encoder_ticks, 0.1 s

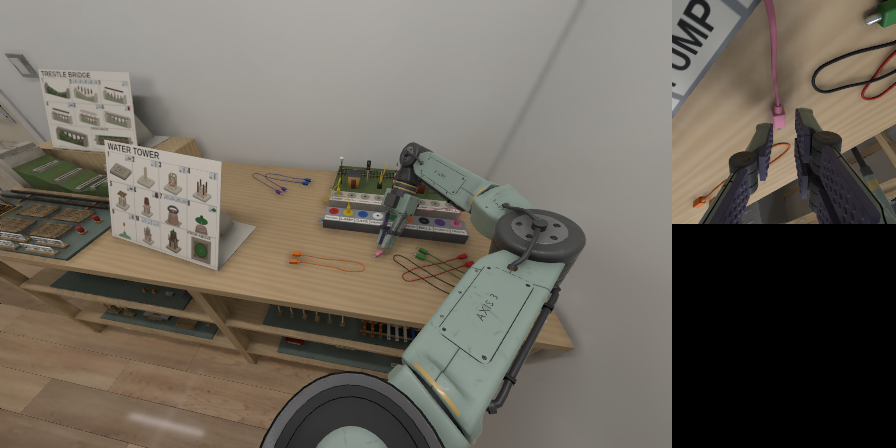R joints 47 102 -101 73 -49 107 76, 706 -60 47, -53 23 -82, -69 -69 24, 18. Torso joints 617. Base. Camera 238 13 532, 72 11 -68, 15 -99 0
2580,3203,903,2880,1489,3260,2911,18,617,0,0,2048

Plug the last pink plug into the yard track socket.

2570,3184,883,2856,1499,3262,2904,18,617,0,0,2048
